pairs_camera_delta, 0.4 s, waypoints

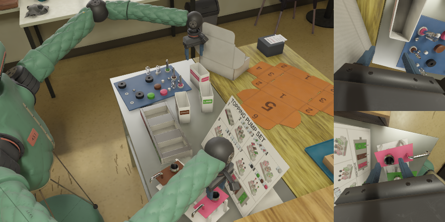R 168 273 1075, 6 73 68, -74 49 -46, 49. L 150 -306 1724, 6 73 68, -90 33 -27, 76. Camera 1082, -6 -73 -68

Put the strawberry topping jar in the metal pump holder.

R: position x=+0 y=-1 z=+0 rotation rx=+0.0 ry=+0.0 rz=+0.0 | L: position x=+8 y=+11 z=-48
